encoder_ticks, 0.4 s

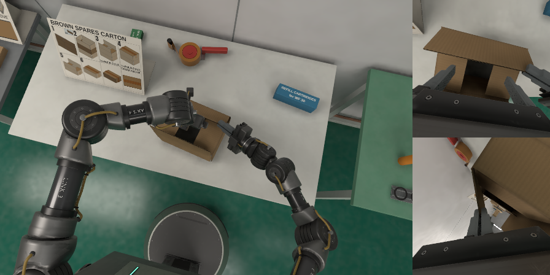R joints 41 28 -58 83 -23 3 -5, 628 -36 253, 46 84 -29, -68 12 -73, 3. L joints 90 9 -106 78 -68 -8 -31, 614 80 273, 23 -4 -97, -17 -99 0, 110. Torso joints 913. Base. Camera 345 -49 1271, 21 5 -98, 24 -97 0
2515,2366,1389,2990,1786,2077,1992,3,3076,2152,843,2935,1275,1958,1698,110,913,0,0,2048

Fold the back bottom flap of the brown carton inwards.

2450,2361,1344,2981,1951,2122,1753,0,3134,2219,841,3212,1247,1865,1894,110,914,0,0,2048
